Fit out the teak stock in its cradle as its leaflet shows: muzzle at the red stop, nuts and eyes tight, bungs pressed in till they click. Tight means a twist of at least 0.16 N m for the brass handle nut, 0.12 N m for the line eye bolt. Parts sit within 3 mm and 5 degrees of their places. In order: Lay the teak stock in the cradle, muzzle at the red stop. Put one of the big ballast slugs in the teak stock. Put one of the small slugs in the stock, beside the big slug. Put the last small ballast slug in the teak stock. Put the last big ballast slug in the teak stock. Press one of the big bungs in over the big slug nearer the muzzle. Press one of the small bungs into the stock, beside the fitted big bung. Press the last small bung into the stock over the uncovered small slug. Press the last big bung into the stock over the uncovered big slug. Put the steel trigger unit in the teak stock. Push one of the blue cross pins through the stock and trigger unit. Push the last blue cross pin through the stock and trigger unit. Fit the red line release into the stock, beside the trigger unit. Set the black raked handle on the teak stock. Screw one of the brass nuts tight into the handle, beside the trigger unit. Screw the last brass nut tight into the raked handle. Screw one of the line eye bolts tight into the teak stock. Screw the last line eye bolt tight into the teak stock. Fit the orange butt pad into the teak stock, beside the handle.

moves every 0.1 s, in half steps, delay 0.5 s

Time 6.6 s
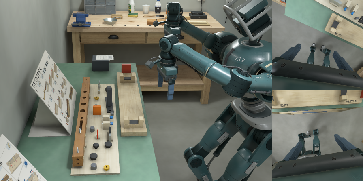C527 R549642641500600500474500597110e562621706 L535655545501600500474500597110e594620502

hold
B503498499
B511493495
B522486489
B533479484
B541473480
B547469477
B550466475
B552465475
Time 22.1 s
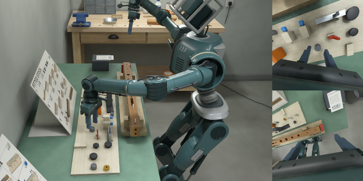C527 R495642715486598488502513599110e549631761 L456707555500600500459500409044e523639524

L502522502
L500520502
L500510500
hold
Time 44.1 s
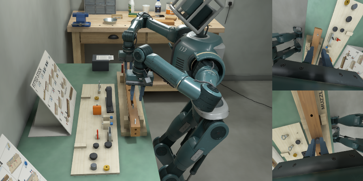C527 R495688666501600501600499509015e515629738 L505664545491599508401492491026e568633498

hold
hold
R500500500
hold
R500500500500500500514
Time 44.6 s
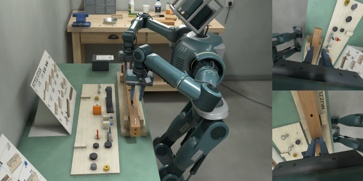C527 R495689666501600501600499508015e515630738 L505664545491599508401492491026e568633498

R500500500500500500511
hold
hold
hold
hold
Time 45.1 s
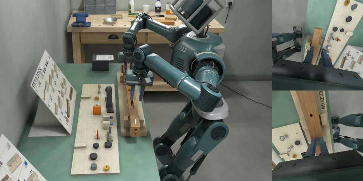C527 R495690666501600501600499508016e515630738 L505664545491599508401492491026e568633498

hold
R500490500 L487512485500492500517
R500480504 L475526466498482498500
R497466518500500502500 L462540449498472498500
R495456536498500502500 L451550438498464498500
R495452560496500504500 L449554432498460496500
R493452580496500504500 L447554431498462496500
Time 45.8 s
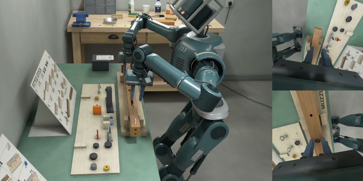C527 R495689666501600501600499508026e515629738 L505664544491599508401492490027e568634498

R491454588496500504500e571504558 L447554431498462498500
R491456590498500504500e570504550 L448554429498460498500
R490458592498500506500e571510544 L448554429498460496500
R490462592496500506500 L447554431498462496500
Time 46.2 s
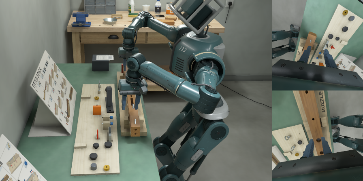C527 R494681672499600500600501508026e522628744 L496673532492600505406494468043e566636498

R490466592496500506500 L447554433498462496500
R491468590498500504500 L448554431498460496500e448502522
R492476576498500504500 L447556431500460498500e440508525
R495488556 L449552434500462498500
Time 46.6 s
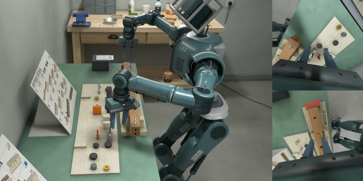C527 R492671691495600496600505508026e538630756 L485686517494600502419497441043e560637500

R498496528500502502500 L458544446500470498500
R497500508 L467530461498478500500
L482516480498488500500
R500500500
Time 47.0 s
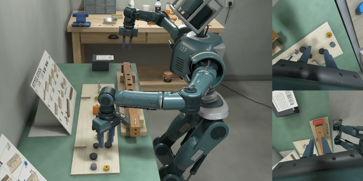C527 R490664711492599493599509508026e550634762 L474698502498600500440499420043e548639505

L498500500
hold
hold
hold
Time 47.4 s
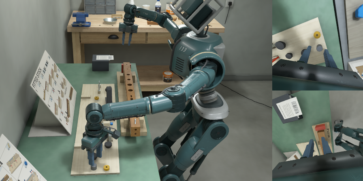C527 R490663716490599492599510508026e552635762 L467706492500600500456500410043e539642510

L500510500
L500520500
L500524500
L500520500
hold
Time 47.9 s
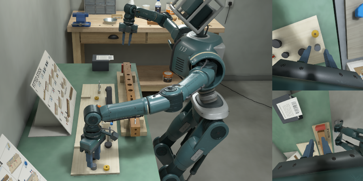C527 R490663716490599492599510507026e552635762 L466707491500600500458500409043e538642511

L500502500
L500500500500500500460
L500500500500500500460
L500500500500500500460
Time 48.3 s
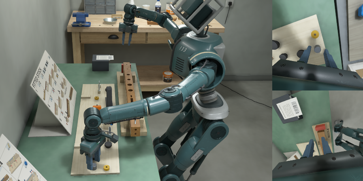C527 R490663716490599492599510507026e552635762 L466711491500600500458500409043e537644511

L500500500500500500466
hold
hold
hold
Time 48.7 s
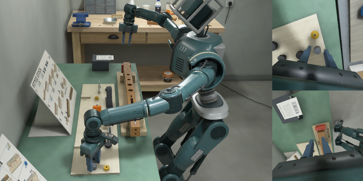C527 R490663716490599492599510507026e552635762 L466711491500600500458500409038e537645511

hold
L500486500
L500472504
L506460523500504500500
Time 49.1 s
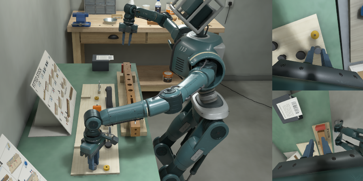C527 R490663716490599492599510507026e552635762 L466711491500600500458500409023e537645511

L512454545500510500500
L520454570500518500500
L525460590502522500500
L528468601502524500500
L528472603500524498500
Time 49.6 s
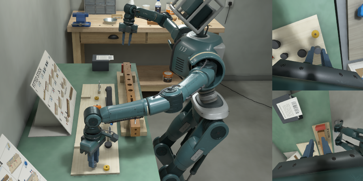C527 R490663716490599492599510507026e552635762 L466706493500600500457500410023e539642510

L529474605500524498500
L527476607502526498500e502486500
L527478605502526498500e496484504
L527480605500526500500
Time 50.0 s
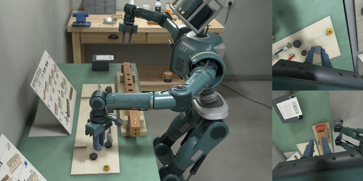C527 R490663716490599492599510507026e552635762 L471697511499600500443499418023e546639505

L529482607500526500500
L527480607500524498500
L527482605500524498500
L527484605502526500500
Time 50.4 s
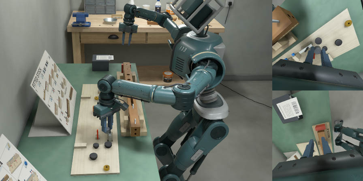C527 R490663716490599492599510507026e552634762 L477692534500600500429500430023e547636505

L529486605502526500500e459484531
L529486605500524500500e453480540
L527486605500524500500e448484548
L527488605500526498500e448484552
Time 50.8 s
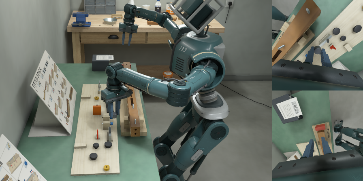C527 R490663716490599492599510507026e552635762 L483688557500600499417499445023e541634509

L527490605500526498500
L529492605500524500500
L527494605502524500500
L526496600502524500500
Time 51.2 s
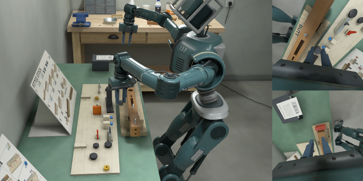C527 R490663716490599492599510507026e552635762 L490685580499600500408499462023e531631517

L521504582500520500500
L515510557500514500500
L508506529
L503502508502502500500
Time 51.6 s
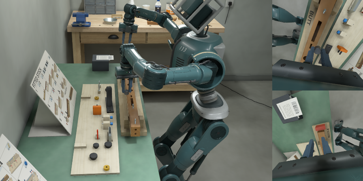C527 R490663716490599492599510507026e552635762 L496683604500600500402500480023e519628532

L500500500
hold
hold
hold
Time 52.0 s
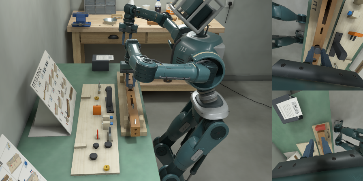C527 R490663717490599492599510507026e552635762 L499684617500600500400500491023e513628543

hold
L498508498
L496518498
L498516500
L500510500
L500508500
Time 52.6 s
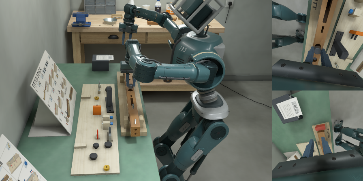C527 R490663716490599492599510507026e552635762 L499684617500600500400500491023e513628543

L500508500
L500506500
hold
hold
